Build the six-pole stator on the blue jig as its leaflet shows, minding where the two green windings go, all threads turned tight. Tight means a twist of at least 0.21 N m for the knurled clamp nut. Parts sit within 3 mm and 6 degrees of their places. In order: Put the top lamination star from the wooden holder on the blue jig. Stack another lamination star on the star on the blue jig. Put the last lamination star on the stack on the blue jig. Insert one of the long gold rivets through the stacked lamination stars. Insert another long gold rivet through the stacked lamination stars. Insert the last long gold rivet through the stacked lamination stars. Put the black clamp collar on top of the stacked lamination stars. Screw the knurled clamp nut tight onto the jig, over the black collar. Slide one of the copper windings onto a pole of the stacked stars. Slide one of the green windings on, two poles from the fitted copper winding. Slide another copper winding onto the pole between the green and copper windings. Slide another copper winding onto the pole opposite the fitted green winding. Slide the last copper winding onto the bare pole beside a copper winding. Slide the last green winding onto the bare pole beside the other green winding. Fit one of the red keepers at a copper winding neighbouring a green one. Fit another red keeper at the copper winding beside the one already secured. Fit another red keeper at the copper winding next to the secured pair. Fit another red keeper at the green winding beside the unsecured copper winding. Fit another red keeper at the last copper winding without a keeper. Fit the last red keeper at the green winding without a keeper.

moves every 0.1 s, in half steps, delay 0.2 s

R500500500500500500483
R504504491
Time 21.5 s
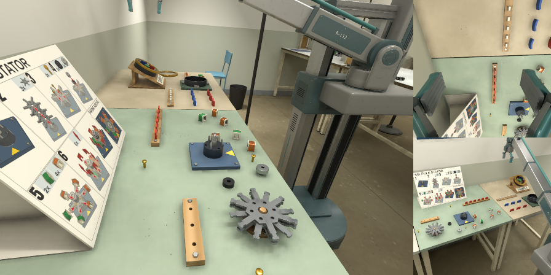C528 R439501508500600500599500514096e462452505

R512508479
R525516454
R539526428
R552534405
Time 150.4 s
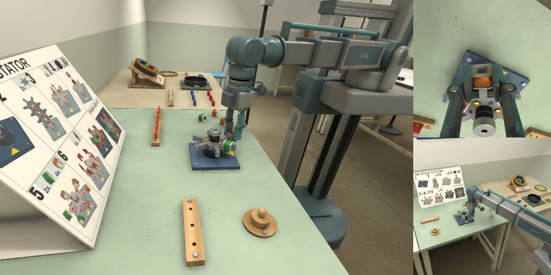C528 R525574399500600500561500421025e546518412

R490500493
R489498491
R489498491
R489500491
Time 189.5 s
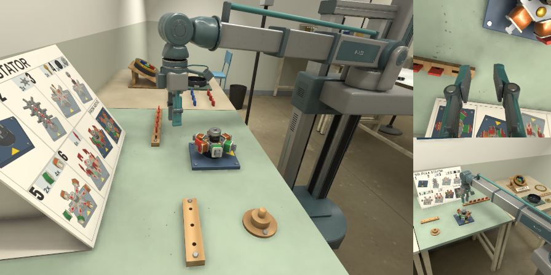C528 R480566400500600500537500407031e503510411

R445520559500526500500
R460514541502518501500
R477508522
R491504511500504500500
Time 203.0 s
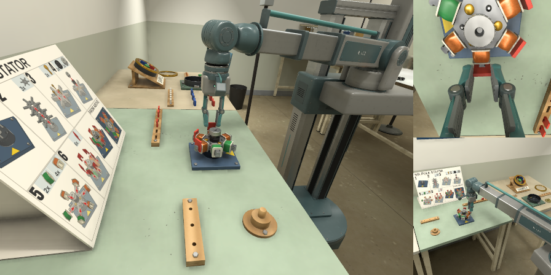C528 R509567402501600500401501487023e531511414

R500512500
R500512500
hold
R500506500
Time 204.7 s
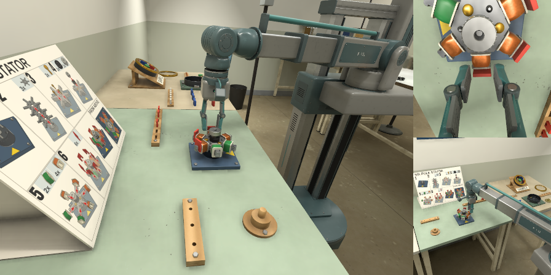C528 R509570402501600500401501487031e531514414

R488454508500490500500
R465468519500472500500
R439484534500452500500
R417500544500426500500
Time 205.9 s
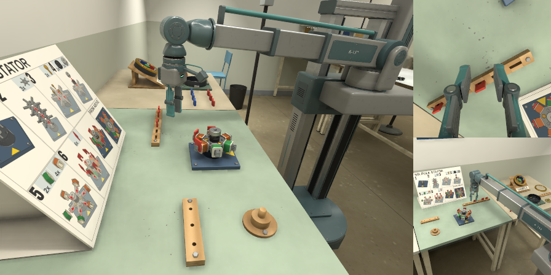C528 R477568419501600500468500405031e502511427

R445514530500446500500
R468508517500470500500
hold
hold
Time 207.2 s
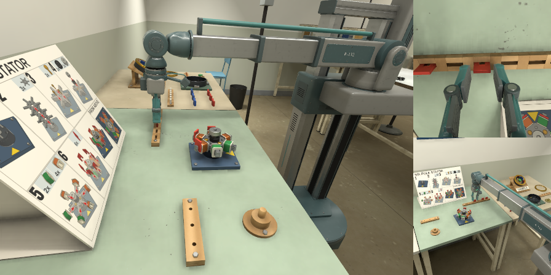C528 R464578427499600500514500401031e488520434

R500500500500500500469
R500500500
hold
hold
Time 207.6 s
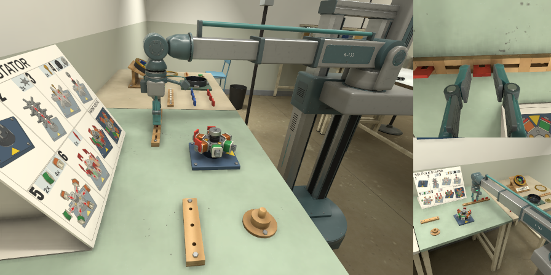C528 R464579427499600500514500401031e488522434

hold
hold
hold
hold
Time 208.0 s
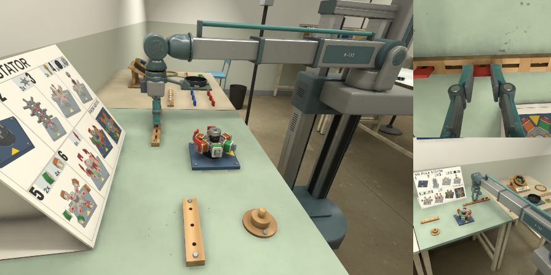C528 R464579427499600500514500401023e488522434

R500486500
R503470499
R516446490500502500500
R533430475500504500500
R555422457500510500500
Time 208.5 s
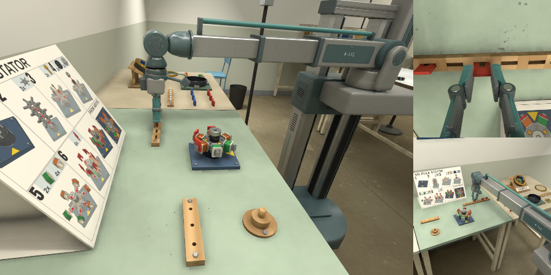C528 R464577427499600500514500401023e488520434

R575422446500514500500
R589428439500520500500
R596432438498522499500
R599438435498524499500
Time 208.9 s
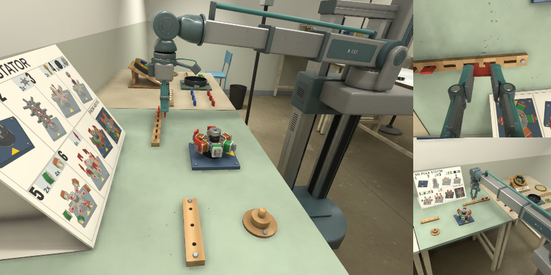C528 R474563419499600500508501400023e496509428

R602444434499526497500
R605452433501528498500
R606460429501526498500
R607476428500526500500
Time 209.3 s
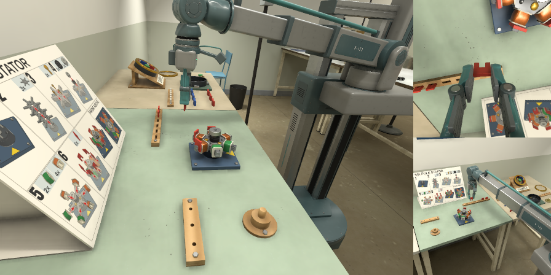C528 R491552408499600500493500400023e512500419

R606490425498526499500
R603514423498526499500
R595536425499526497500
R581562433501524498500
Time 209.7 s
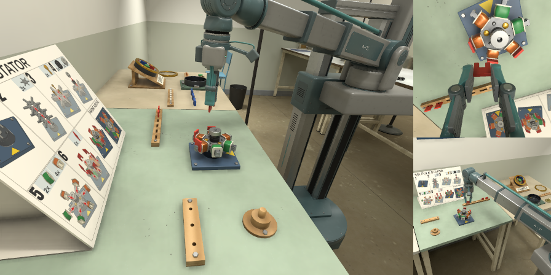C528 R509548395499600500478500403023e529495409

R561574446500520500500
R540570465498514499500
R522554481498510499500
R510532493
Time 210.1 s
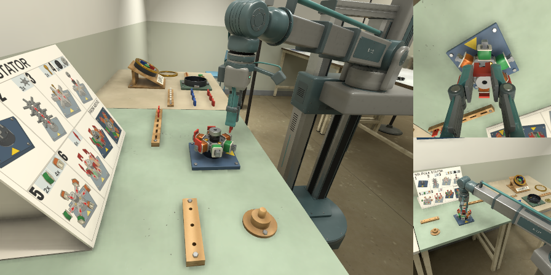C528 R522559384500600501465501406023e542503399

R503516497
hold
hold
hold
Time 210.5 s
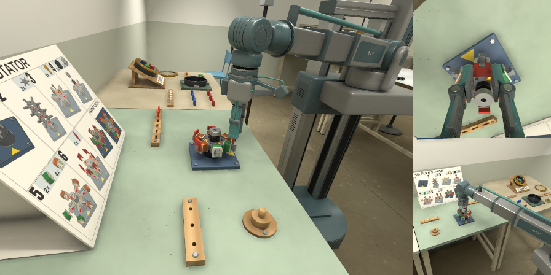C528 R524564383500600500462500408023e544509397

R500502500
R500504500502498501500
R500508500
R500510500
R500512500
R499512502
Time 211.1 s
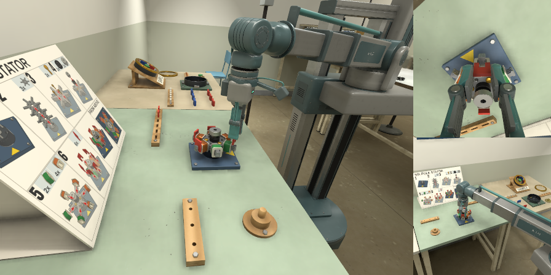C528 R524565383500600501462501407023e544510397

R500514500
R500512500
R500512500
R500512500
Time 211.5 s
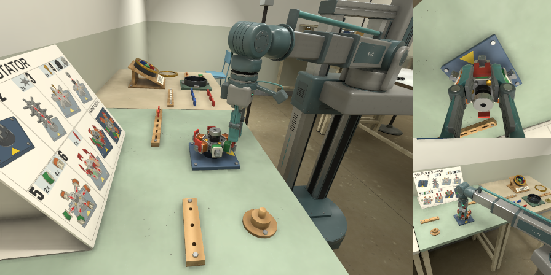C528 R524567383500600501462501407023e544511397

R500512500
R500512500
R500510500
hold
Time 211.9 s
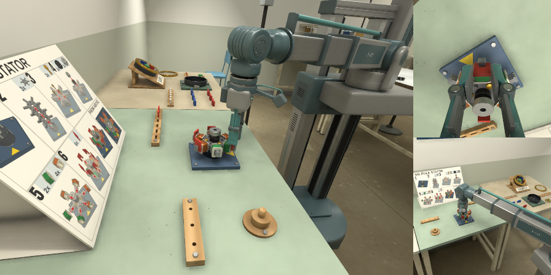C528 R524569383500600501462501407023e544513397

hold
R500502500500500500510
R500502500500500500508
hold
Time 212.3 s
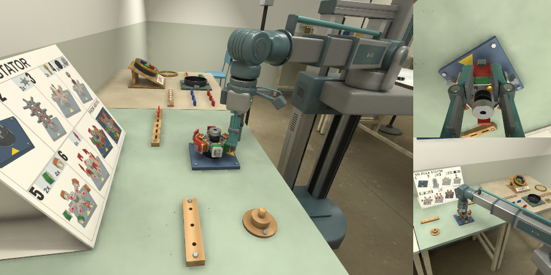C528 R524570383500600501462501407023e544514397

hold
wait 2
R500484500
R497468501
R495446506
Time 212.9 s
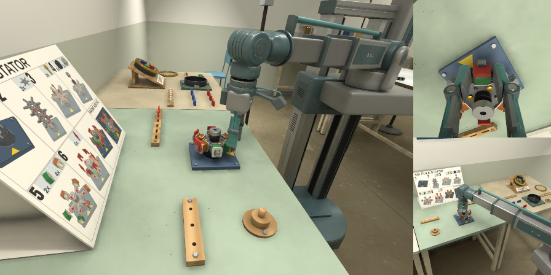C528 R524570383500600501462501407031e544514397

R486434516
R465440539500496500500
R442452566500492500500
R423474588500486500500
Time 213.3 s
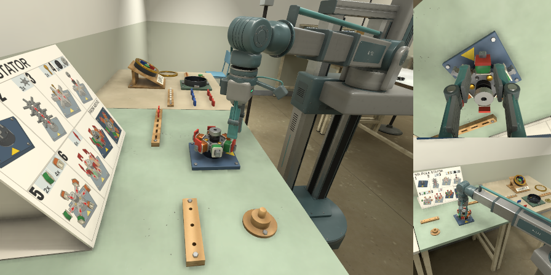C528 R523563384500600501462501407031e543508398

R413490601500482500500
R409504606500478500500
R409512606500476500500
R409518606500476500500
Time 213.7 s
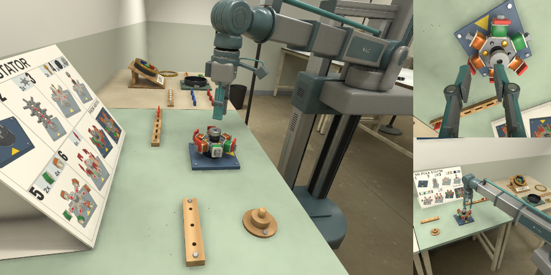C528 R511557397500600500469500405031e533503409

R409522606502476501500
R409524606502476501500
R409528604500476500500
R411528605500476500500
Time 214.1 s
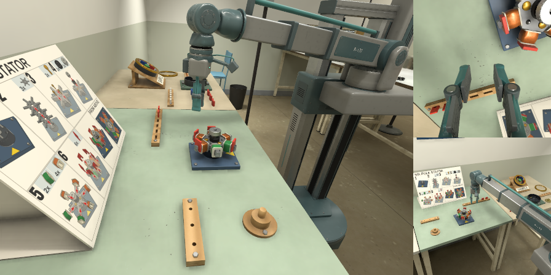C528 R496559415500600500483500402031e519505425

R411528605500476500500
R409528606502476501500
R409530604502478501500
R413530601500480500500
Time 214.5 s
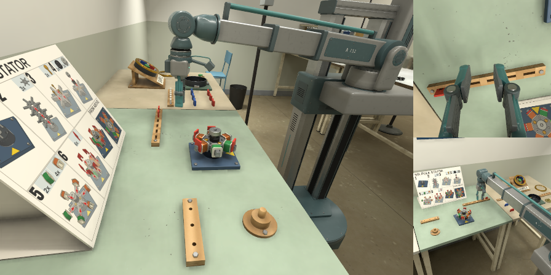C528 R481564433500600500497500400031e504509440

R421528592500484500500
R437522572500488500500
R455516552502492501500
R475510531
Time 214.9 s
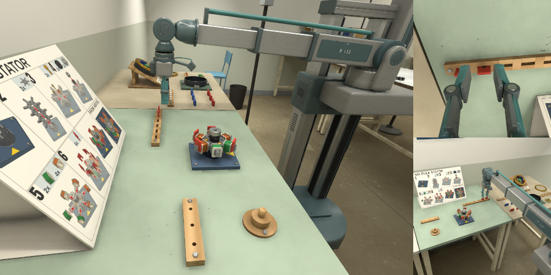C528 R466569451500600500509500400031e490513455

hold
hold
hold
R498516499499498502500
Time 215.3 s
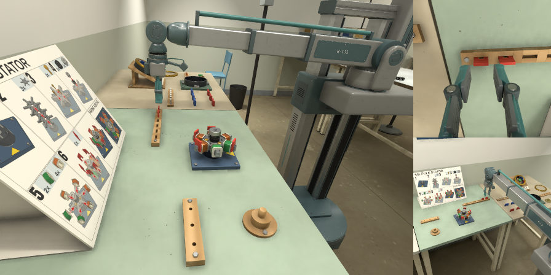C528 R460571458500600500513500401031e485515461

R497532501
R497542501
R497540501
R500528500
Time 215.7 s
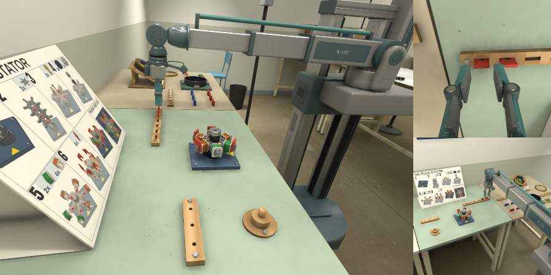C528 R460573458500600500514500401031e485517461

hold
hold
R500500500500500500469
hold
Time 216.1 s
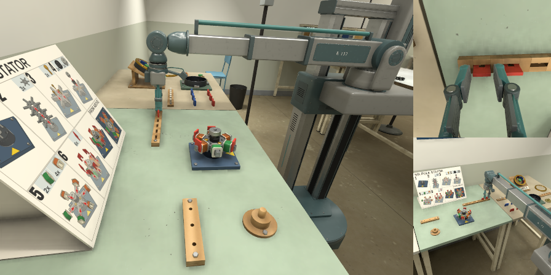C528 R460579458499600500514500401031e485522461

hold
hold
hold
hold
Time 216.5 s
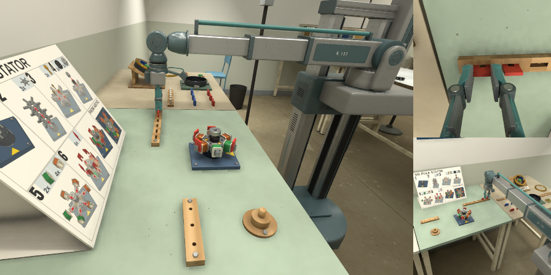C528 R460579458499600500514500401023e485522461

hold
hold
R500484500
R503466497
R516440483500498500500
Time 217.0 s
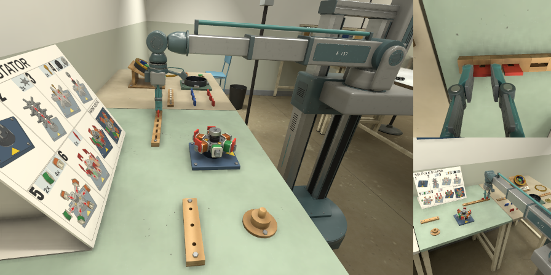C528 R460579458499600500514500401023e485522461

R535422465500496500500
R558416445500490500500
R577424427500486500500
R588436417500482500500
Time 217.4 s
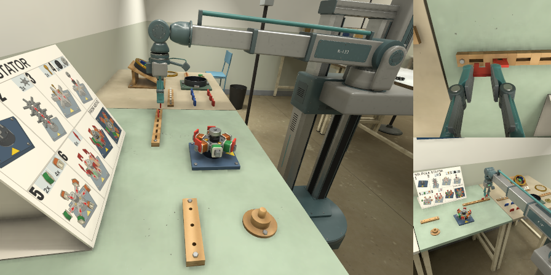C528 R462570456499600500515500401023e487514459

R594448408500478500500
R596456407501476498500
R600464405499474497500
R601472403499474497500
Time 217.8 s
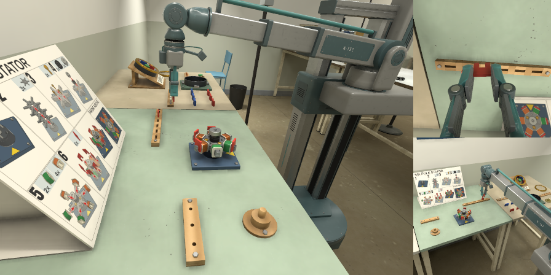C528 R478557440499600500526501404023e501504447

R601480403498474499500
R602490401500474500500
R602498401500476500500
R601510403500476500500
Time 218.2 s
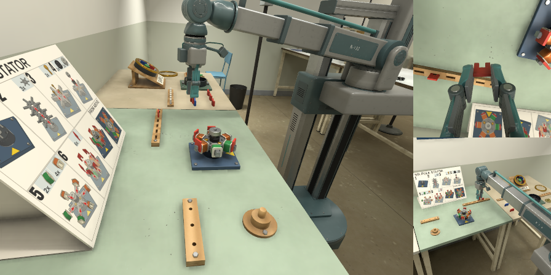C528 R495553423500600500541500409023e516499433

R600520405498476499500
R592536412499478497500
R581550422499480497500
R558552445500486500500
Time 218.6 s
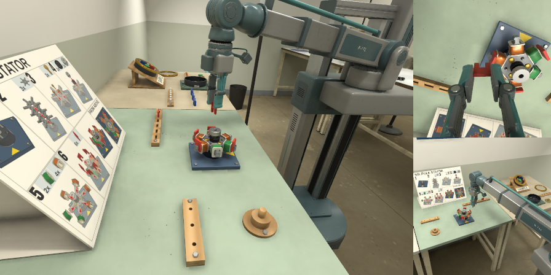C528 R512555406499600500554501416023e533500419

R535546465500490500500
R518530484
hold
hold
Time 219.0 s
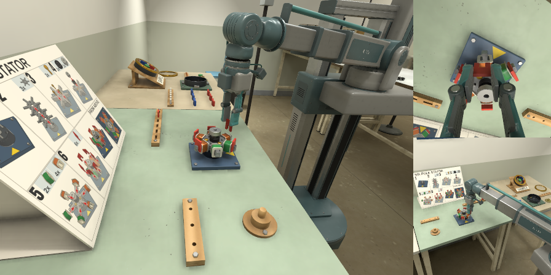C528 R521563397500600501560501420023e543507410

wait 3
R498504499
R498508499
R498510499
R500510500
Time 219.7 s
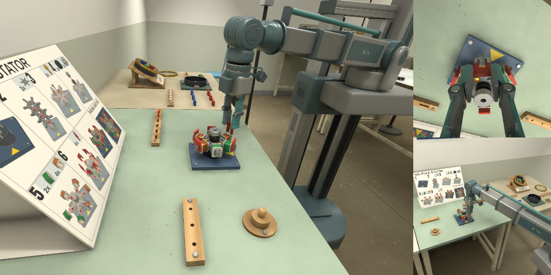C528 R522564397500600500561500421023e543509409

R500512500
R500512500
R500514500
R500512500
